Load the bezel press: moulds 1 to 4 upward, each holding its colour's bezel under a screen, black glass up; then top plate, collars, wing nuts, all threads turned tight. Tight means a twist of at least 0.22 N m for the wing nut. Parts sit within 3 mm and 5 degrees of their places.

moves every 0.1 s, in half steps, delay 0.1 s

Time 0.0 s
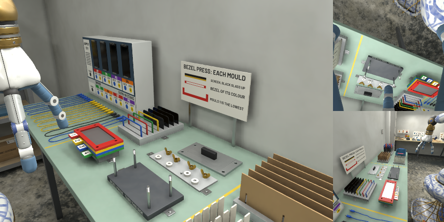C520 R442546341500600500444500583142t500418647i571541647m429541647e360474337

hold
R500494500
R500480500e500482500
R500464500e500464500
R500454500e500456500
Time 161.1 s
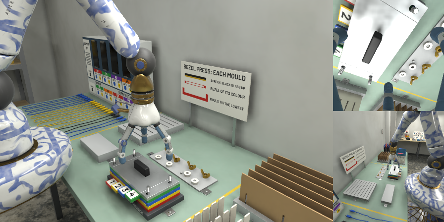C520 R484590411499600499580501560126t500429647i562536647m438535647e431466407

R512506554500506500500t500505500i491495500m510494500
R512506554503508499500t500505500i490495500m511494500
R512506554503508499500t500507500i490495500m510494500
R513506552501506498500t500508500i490495500m510494500
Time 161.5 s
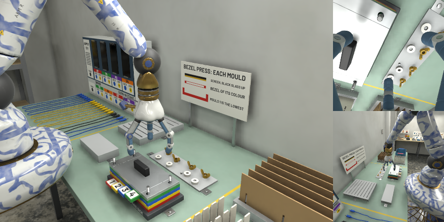C520 R487592423499600499583501556104t500437647i551529647m450529647e434468413

R512506554500506500500t500508500i490494500m510494497
R510508553500506500500t500508500i490494496m510494494
R514512550501506498500t500508500i490494492m510494490
R511526542501506498500t500508500i490494488m511494489
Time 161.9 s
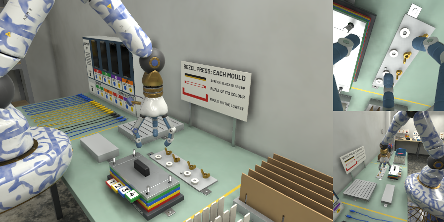C520 R489593435499600499586501552077t500447647i539523646m463521644e436471419

R509538534t500511495i490494489m510494492
R504546522t500512491i491494494m509495496
R502548510t500511488i491495497m508495498
R501546503501502498500t500512490i495497499m505497499
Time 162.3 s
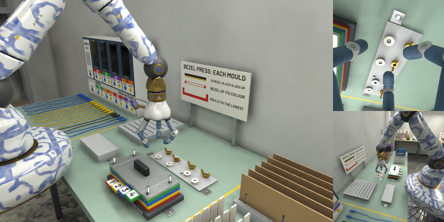C520 R491601442500600499587500550049t500460642i526515633m476514633e441477425

R502538501t500509495i495497500m503498500
R499524502t500507498
R499510502t500505499
R498504499t500505500
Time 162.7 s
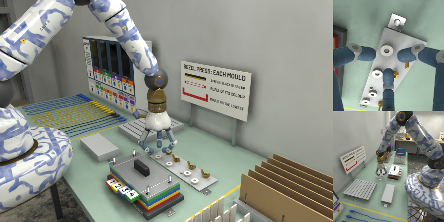C520 R492609443501600500587500549031t500473633i519511633m481511633e445481427

Rt500505500
R500500500t500504499i497498498m503498498
Rt500501500i500500499m501500500
R500502500
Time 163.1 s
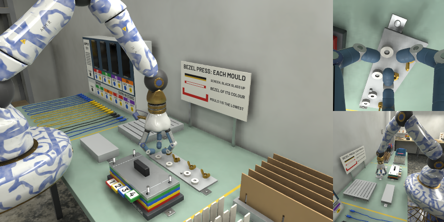C520 R492610443501600500587500549025t500479632i518510633m482510632e445481427

R500522500i501501501m499501501
R500540500
R500534500502498501500
R498520499
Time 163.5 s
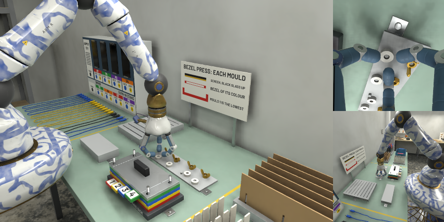C520 R492614443500600500587500549026t500479633i518510633m482510633e447484428

R499508497500500500500
hold
hold
Rt500505500i496498500m504497500
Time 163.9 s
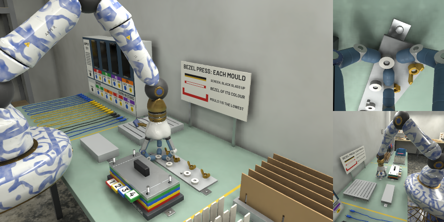C520 R491616443500600500587500549026t500479632i518510632m482511632e449486428

hold
Rt500505500i496498500
Rt500498500i496497500m500500501
Rt500500499i499499499m502499499
Rt500502498i497498497m504497497
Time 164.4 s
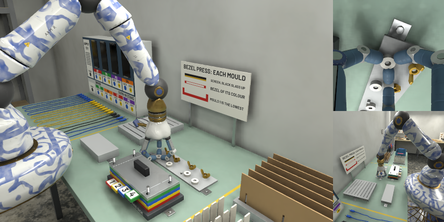C520 R491616443500600500587500549018t500482632i514509633m485509632e449486428

R500494500
R500480500t500503499i497498498m504498498
R496454495
R489424487500498500500
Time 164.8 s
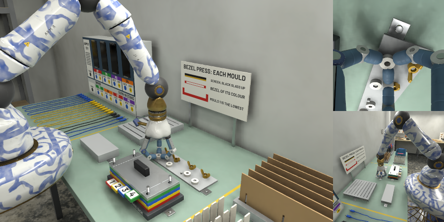C520 R491615443500600500587500549017t500482632i514508631m486508632e448485428

R472416472500494500500t500503499i497499499
R453426452500492500500
R439444436499490502500
R431460429499488502500
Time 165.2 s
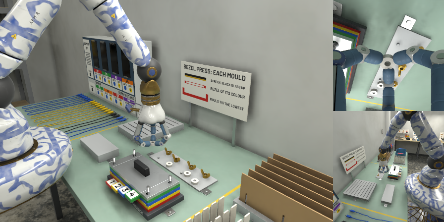C520 R486599437501600501585499552017t500483632i514508632m486508632e437472420

R429476426499488502500
R425492424499486502500
R434504433499488502500
R450510449499492502500
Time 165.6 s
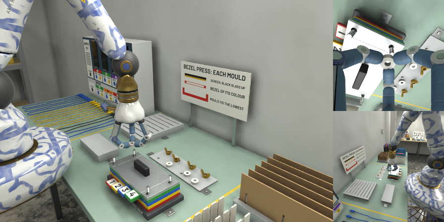C520 R470593421501600501580499560017t500483632i514508632m486508632e425463410

R469512468
R483508482497498501500
R491504491i497498498m503497498
hold
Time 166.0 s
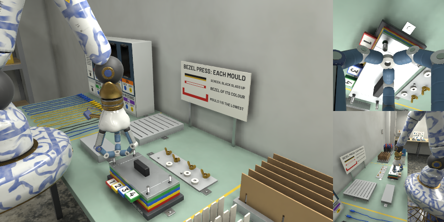C520 R463595413500600500578500563017t500483632i514508632m486508632e423462406

hold
hold
R494502503499500502500
R486506504
